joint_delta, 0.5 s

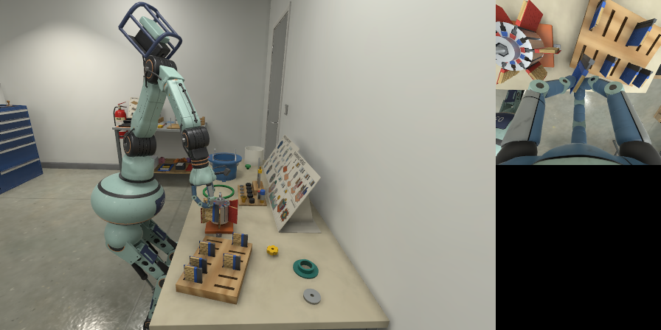R joints 48 17 112 18 38 55, 323 -342 177, 16 -7 -99, -42 -91 -1, 2, tips 0 -12 145, 6 5 143, -5 5 143. Torso joints 247. Base. Camera 407 -1137 612, 7 94 -33, 100 -6 5

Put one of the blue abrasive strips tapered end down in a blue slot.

R375329601400536912506t500517490i482488487m518487486 B500500500
